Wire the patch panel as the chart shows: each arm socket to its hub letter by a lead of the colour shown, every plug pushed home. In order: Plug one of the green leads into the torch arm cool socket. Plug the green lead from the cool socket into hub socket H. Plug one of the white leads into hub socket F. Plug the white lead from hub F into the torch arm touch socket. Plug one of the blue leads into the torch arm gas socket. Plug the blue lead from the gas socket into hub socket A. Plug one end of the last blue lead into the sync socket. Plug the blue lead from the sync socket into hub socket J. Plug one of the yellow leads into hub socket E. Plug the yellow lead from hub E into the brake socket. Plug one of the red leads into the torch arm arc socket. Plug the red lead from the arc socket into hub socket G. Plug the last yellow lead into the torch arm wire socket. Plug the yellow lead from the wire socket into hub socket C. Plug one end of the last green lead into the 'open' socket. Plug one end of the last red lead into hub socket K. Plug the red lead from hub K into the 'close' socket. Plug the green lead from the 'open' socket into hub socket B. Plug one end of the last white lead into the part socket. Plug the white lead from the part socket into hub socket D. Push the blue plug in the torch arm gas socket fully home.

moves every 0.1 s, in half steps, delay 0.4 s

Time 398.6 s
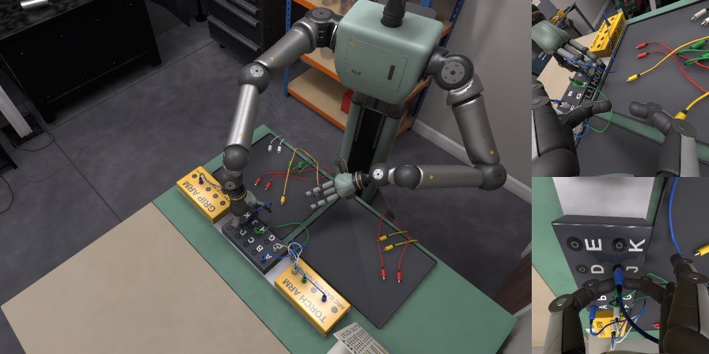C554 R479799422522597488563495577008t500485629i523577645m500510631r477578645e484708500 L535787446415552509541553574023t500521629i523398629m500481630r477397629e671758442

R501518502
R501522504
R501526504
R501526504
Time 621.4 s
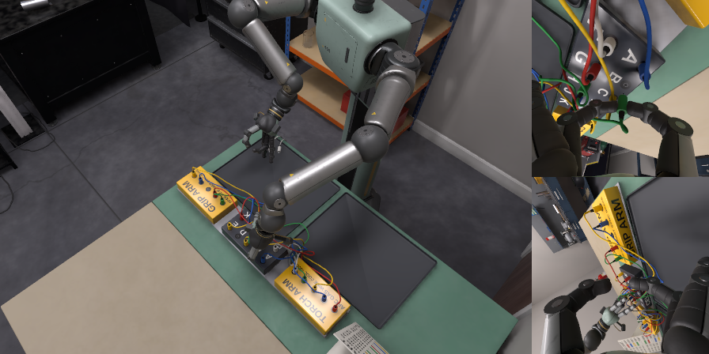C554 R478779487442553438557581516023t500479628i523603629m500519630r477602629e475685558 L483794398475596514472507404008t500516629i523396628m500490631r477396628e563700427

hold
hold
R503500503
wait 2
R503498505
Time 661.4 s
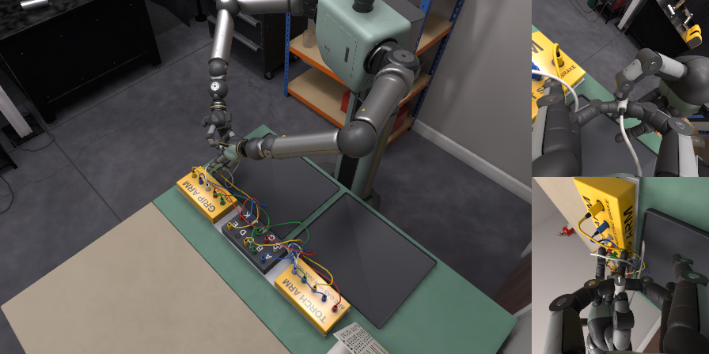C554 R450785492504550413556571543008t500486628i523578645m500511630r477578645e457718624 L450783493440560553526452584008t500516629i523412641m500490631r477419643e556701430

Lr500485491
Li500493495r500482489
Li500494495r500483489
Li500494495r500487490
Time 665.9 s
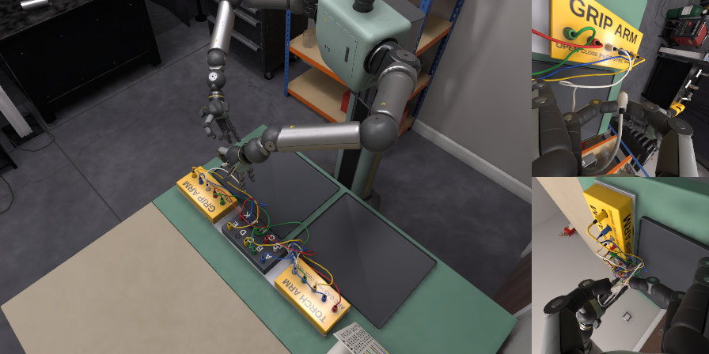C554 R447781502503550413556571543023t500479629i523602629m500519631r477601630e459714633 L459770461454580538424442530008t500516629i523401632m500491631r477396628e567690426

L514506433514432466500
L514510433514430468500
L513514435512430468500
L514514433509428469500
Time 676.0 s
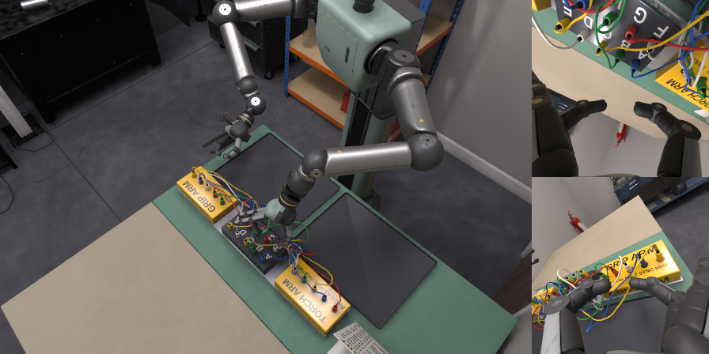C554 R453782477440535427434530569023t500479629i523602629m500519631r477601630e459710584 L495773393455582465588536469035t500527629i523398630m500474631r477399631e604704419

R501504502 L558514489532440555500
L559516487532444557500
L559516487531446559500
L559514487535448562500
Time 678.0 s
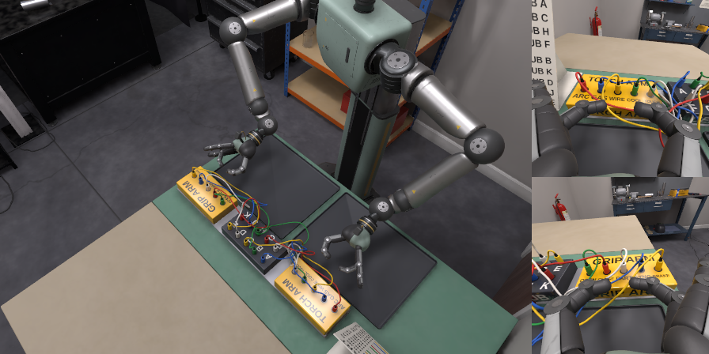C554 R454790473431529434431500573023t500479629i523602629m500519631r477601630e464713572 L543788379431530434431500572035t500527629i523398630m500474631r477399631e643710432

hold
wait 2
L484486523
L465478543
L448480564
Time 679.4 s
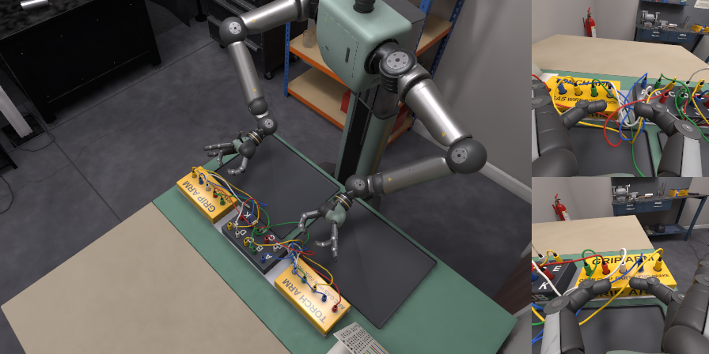C554 R454790473431529434431500573023t500479629i523602629m500519631r477601630e464713572 L522783403431530434431500573035t500527629i523398630m500474631r477399631e625717424

L447492566e431582521
L466502547e461570524
L481506528e488556524
L493504511
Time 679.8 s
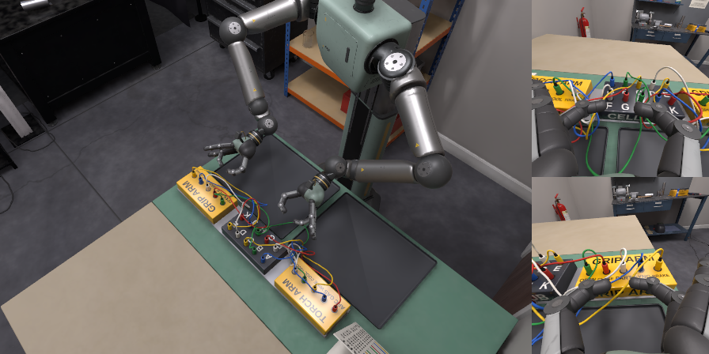C554 R454790473431529434431500573023t500479629i523602629m500519631r477601630e464713572 L506781421430530435431500573035t500527629i523398630m500474631r477399631e605733424

R501498502
L501498504
hold
hold
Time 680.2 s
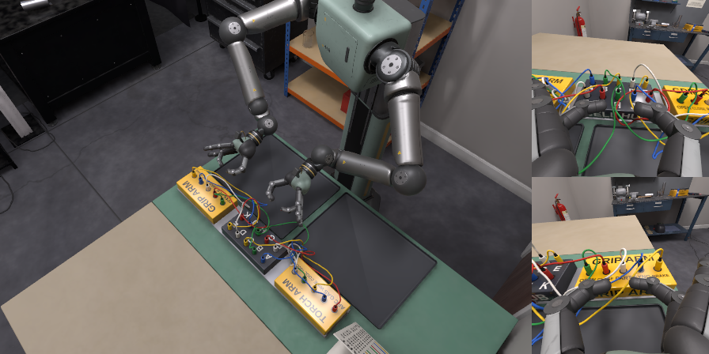C554 R454790473431529434431500573023t500479629i523602629m500519631r477601630e464713572 L499782429431530434431500572035t500527629i523398630m500474631r477399631e600745428

hold
hold
hold
hold
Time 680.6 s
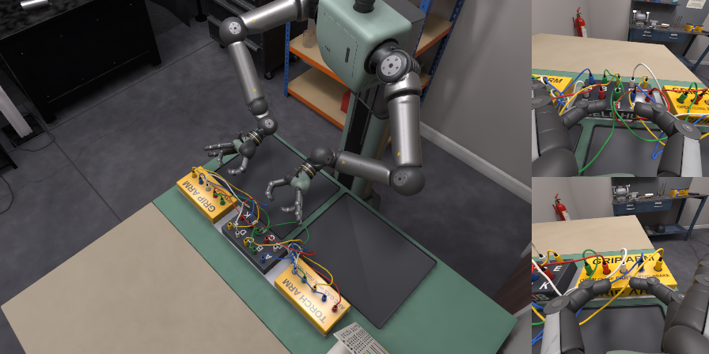C554 R454790473431529434431500573023t500479629i523602629m500519631r477601630e464713572 L499782429431529434431500572035t500527629i523398630m500474631r477399631e600745428

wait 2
R493486529498504491500 L510490486495502485500e531478489
R485474552498508483500 L518482469493506470500e556450482
R485476552498508483500 L519484472491506469500
R488486542497506485500 L515492479494506474500
R490492535499506487500 L513498480495506476500
R488492532499506487500 L513498479495506478500
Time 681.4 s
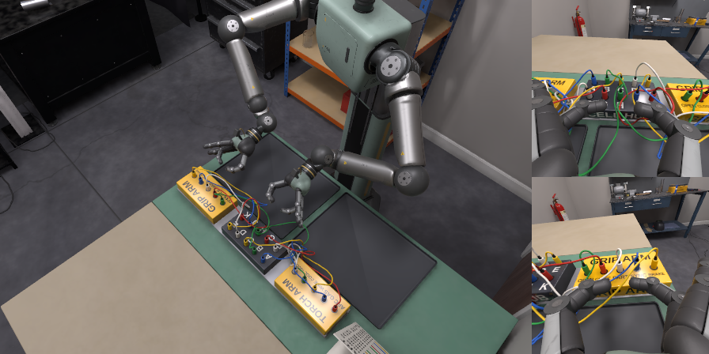C554 R452787478431533436434505575023t500479629i523602629m500519631r477601630e461713580 L501781425433535434433510574035t500527629i523398630m500474631r477399631e606740426

R490492535497506487500 L513498480495508478500
R489490536496508489500 L514500483495508478500
R492490535498506489500 L516502485497508479500
R493492531498506489500 L513502487499508479500e514494503
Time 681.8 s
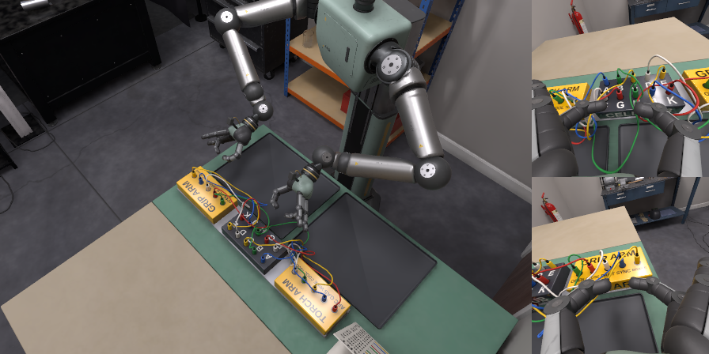C554 R450785486431540439438512578023t500479629i523602629m500519631r477601630e457716593 L504780419438544435439526575035t500527629i523398630m500474631r477399631e616729424

R491492531498506491500 L512502484499506479500e509516504
R491492529500506492500 L512506484496506481500e506534510
R491492529500506490500 L510502482496508481500e507550514
R493494529498506489500e503514530 L510500482498508481500e502556517
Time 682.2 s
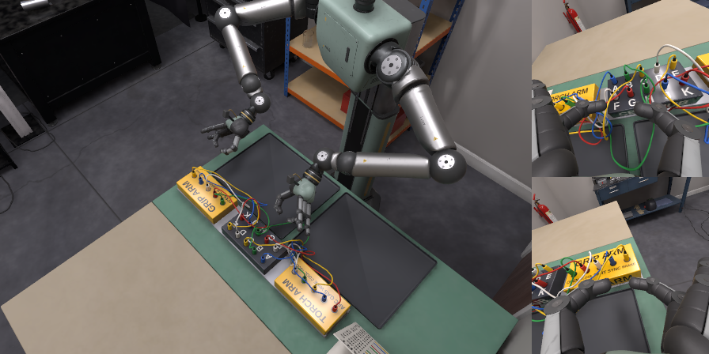C554 R447783494432545442444519580023t500479629i523602629m500519631r477601630e457721604 L506779415442551437448537577035t500527629i523398630m500474631r477399631e622723424

R491492531498506491500 L513498480498506483500e498548518
R491490531498506491500 L511496478496506483500e488540514
R486488550498512483500 L517498465495514468500e474532504
R478482575498518475500 L525500448495522453500
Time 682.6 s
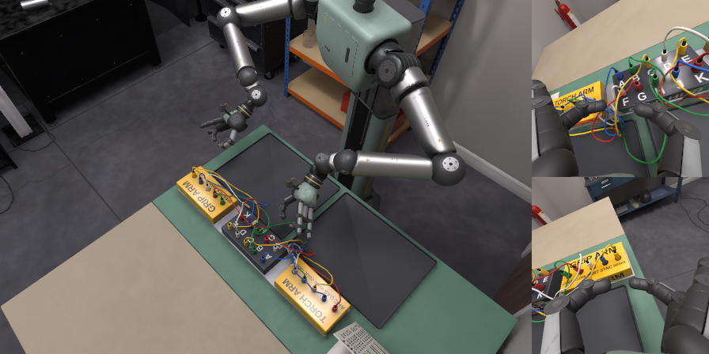C554 R445782500433549445449523583023t500479629i523602629m500519631r477601630e457725612 L509781411446558439459545579035t500527629i523398630m500474631r477399631e624731427

R469478593497522470500 L532500436495528443500
R465474605497528468500 L536500428498534438500e449476480
R468474601499528471500e496466534 L535500430500536440500e454458477
R474478584500524475500e492442533 L533498438501532451500e461458480
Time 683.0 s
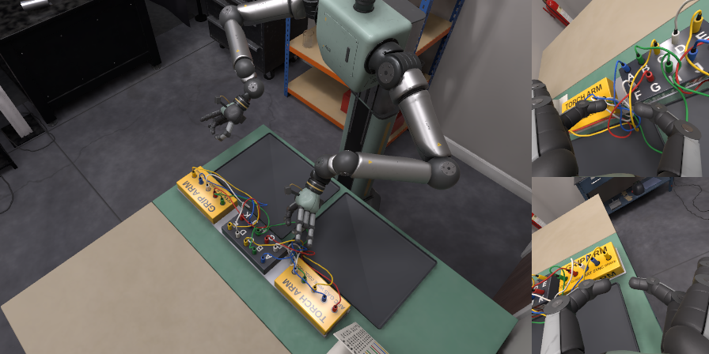C554 R442779510435557449459531586023t500479629i523602629m500519631r477601630e460732622 L513781402454568442479555581035t500527629i523398630m500474631r477399631e621736427

R477480571499522479500e493432531 L529500449503528460500e464466485
R480482567500522482500e494432532 L526500453505526462500e465458483
R479482569500520482500e500432535 L526500453507528463500e460448486
R477480569500520482500e505434538 L524498450509530463500e460442486
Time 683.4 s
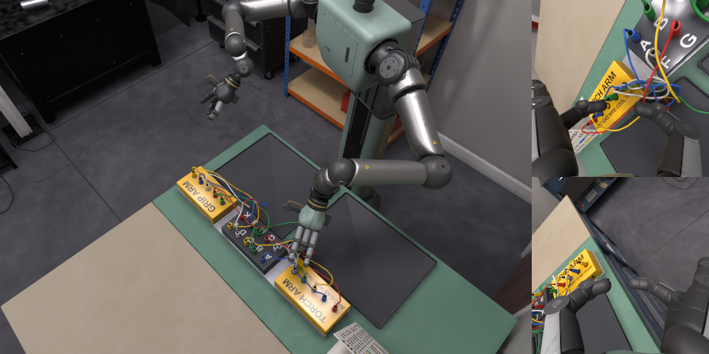C554 R435775531440569460483539591023t500479629i523602629m500519631r477601630e461727632 L520782388473583451524555580035t500527629i523398630m500474631r477399631e613728423

R477480569500522482500e510442537 L524498450511532464500e449446488
R479482569500522482500e510448535 L528498445513536462500e442442492
R480484567500522484500e513454532 L533500440516540459500e425442496
R483486555501518486500e513464524 L530506441515538463500e415454502
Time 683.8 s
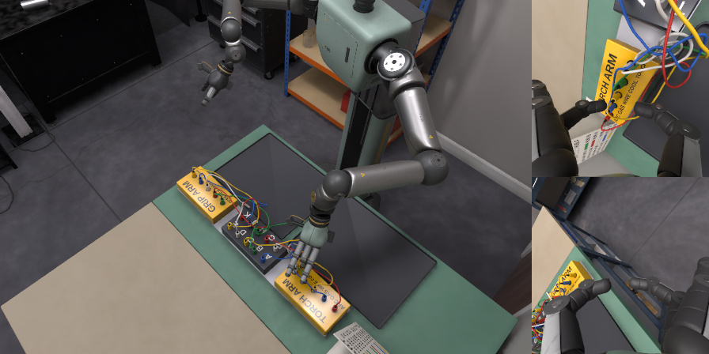C554 R431771546444577468503540592023t500479629i523602629m500519631r477601630e461712641 L526783377488591461555539574035t500527629i523398630m500474631r477399631e605717420

R488488542502514490500e509470514 L526522451513532470500e414474508
R493492527501508494500e504480507 L518532467511522480500e430492510
L510532484504512491500e455506506
L505522495501504496500e477508503
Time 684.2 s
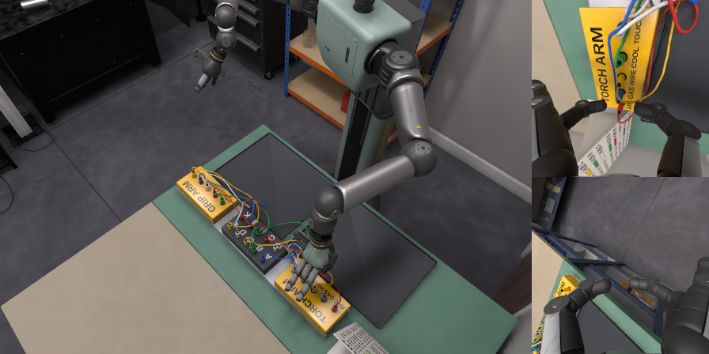C554 R426768559450583477523539589023t500479629i523602629m500519631r477601630e464702649 L533785364506596473581511557035t500527629i523398630m500474631r477399631e590706419

R502498500500500500500
R501498502
L501496502
hold
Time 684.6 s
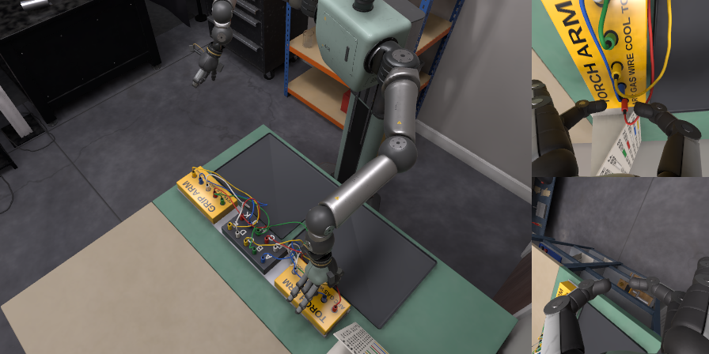C554 R425767563451585479527537589023t500479629i523602629m500519631r477601630e465699650 L535791359512597478588500548035t500527629i523398630m500474631r477399631e581705421

hold
hold
L501498502
hold
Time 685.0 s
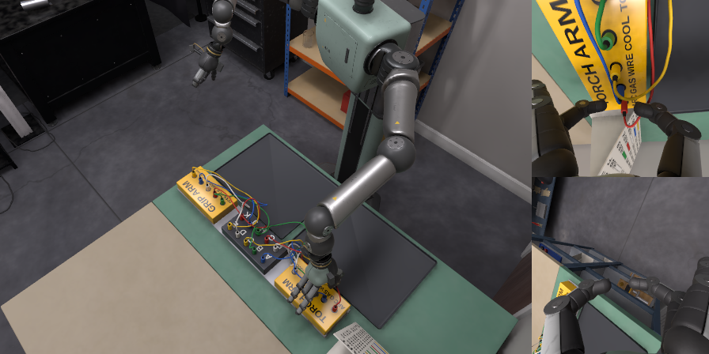C554 R425767563451585479527537589023t500479629i523602629m500519631r477601630e465700650 L535792359512597478588500548035t500527629i523398630m500474631r477399631e581705421

L501498502
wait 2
L503512495t500498500i500499499m500503499r500498498
L507528487t500495500m500505499
L507534487m500505500
L506534491m500505500
L505522497t500497500m500505500
Lm500505500
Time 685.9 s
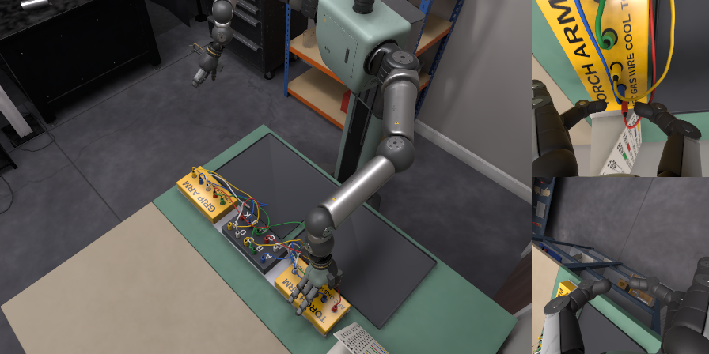C554 R425767563451585479527537589023t500479629i523602629m500519631r477601630e465700650 L535793358512597478588500548034t500527629i523398630m500475631r477399631e580706421

L501498504t500497500m500505500
Lt500496500m500505500
Lt500496500m500505500
Lt500496499m500505500
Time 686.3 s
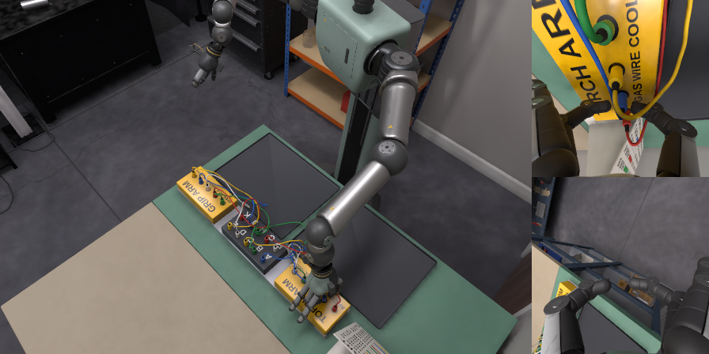C554 R425767563451585479527537589023t500479629i523602629m500519631r477601630e465700650 L536800356512597478588500548023t500522629i523399631m500482630r477400631e577710422

Lt500496499m500505500
Lt500500499m500505500
L503498503t500493496i500500499m500511494r500499499
Lt500486492i500503502m500521485r500502502
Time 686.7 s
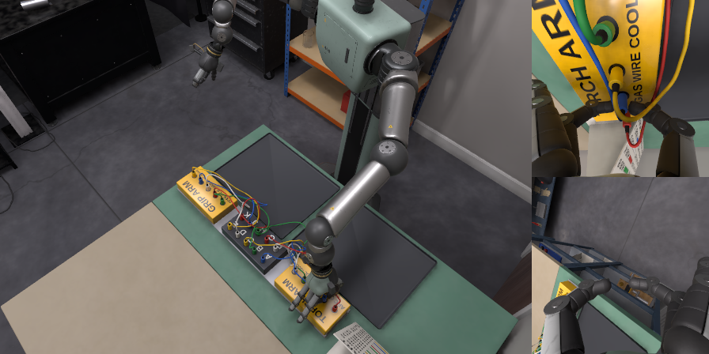C554 R425767563451585479527537589023t500479629i523602629m500519631r477601630e465700650 L536800356512597478588500548013t500519629i523399631m500488631r477400631e577710422

Lt500480487i500505504m500527477r500505504
Lt500481488i500505504r500507505
Li500504503m500528478r500507505
Li500503502m500528477r500507505
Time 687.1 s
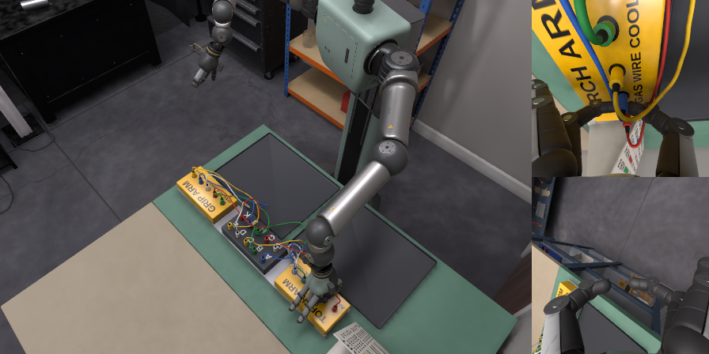C554 R425767563451585479527537589023t500479629i523602629m500519631r477601630e465700650 L536800356512597478588500548009t500517629i523401632m500491631r477400632e577710422

Lt500481488i500502501m500529477r500507504
Lr500506504
hold
Lt500481487i500497498r500505502
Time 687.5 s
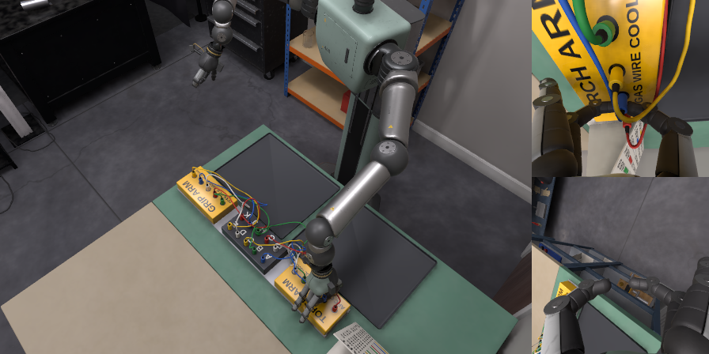C554 R425767563451585479527537589023t500479629i523602629m500519631r477601630e465700650 L536800356512597478588500548008t500516629i523410640m500490631r477409638e577710422

L503498503m500530476r500502501
Lr500502501
Li500497498r500503501
hold
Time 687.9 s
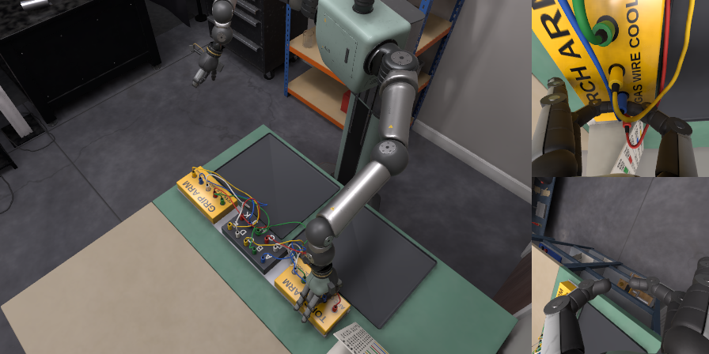C554 R425767563451585479527537589023t500479629i523602629m500519631r477601630e465700650 L536800356512597478588500548008t500515629i523414642m500490631r477417643e577710422

Li500493495r500486491
Lr500483489
Lr500483488
Li500493495r500488490
hold
Li500493495
Li500493495r500498499
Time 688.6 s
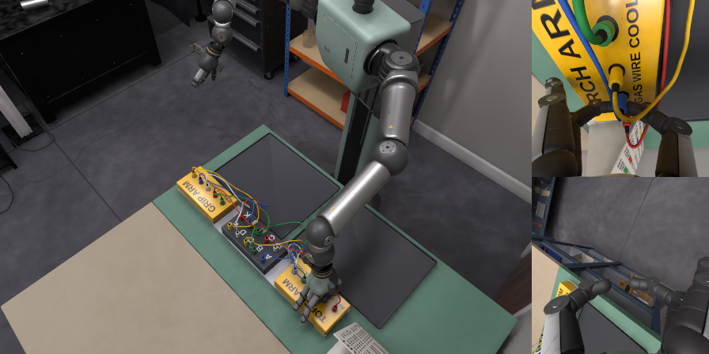C554 R425767563451585479527537589023t500479629i523602629m500519631r477601630e465700650 L536800356512597478588500548008t500515629i523412641m500490631r477406636e578710422

hold
hold
hold
L503502503
